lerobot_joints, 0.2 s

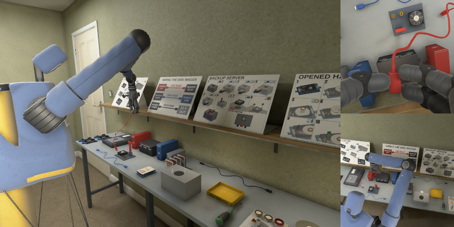R joints 128 5 -105 105 -68 28 105, 630 180 351, 8 2 -100, 6 100 3, 12, tips 0 -21 159, 15 11 161, -15 17 161. Torso joints 621. Base. Camera 142 -1267 621, 47 86 -18, 87 -48 -3
{"j1.pos": 127.8, "j2.pos": 5.0, "j3.pos": -104.6, "j4.pos": 105.4, "j5.pos": -68.2, "j6.pos": 28.5, "j7.pos": 105.3, "grip.pos": 8, "thumb_x.pos": 0.0, "thumb_y.pos": -20.9, "thumb_z.pos": 159.2, "index_x.pos": 15.2, "index_y.pos": 10.8, "index_z.pos": 160.6, "middle_x.pos": -15.2, "middle_y.pos": 17.2, "middle_z.pos": 161.1, "t1.pos": 621.0, "forward.pos": 0.0, "left.pos": 0.0, "turn_left.pos": 0.0}

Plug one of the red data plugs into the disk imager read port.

{"j1.pos": 126.6, "j2.pos": 7.3, "j3.pos": -106.4, "j4.pos": 107.5, "j5.pos": -67.4, "j6.pos": 26.3, "j7.pos": 107.0, "grip.pos": 0, "thumb_x.pos": 0.0, "thumb_y.pos": -12.9, "thumb_z.pos": 155.5, "index_x.pos": 15.2, "index_y.pos": -2.1, "index_z.pos": 151.7, "middle_x.pos": -15.2, "middle_y.pos": 16.2, "middle_z.pos": 160.2, "t1.pos": 620.6, "forward.pos": 0.0, "left.pos": 0.0, "turn_left.pos": 0.0}
